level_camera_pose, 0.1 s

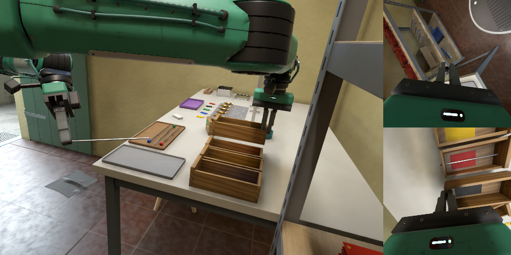R 259 257 709, 0 100 -1, -95 0 30, 6. L -273 255 520, 35 75 -56, -23 65 73, 11. Camera 358, 3 36 93, 100 -9 0
R565564427500600499405500530006 L432564380535575444477565573011

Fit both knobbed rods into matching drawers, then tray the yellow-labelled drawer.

R561560425500600499403500525000 L432564380535575444477565573000
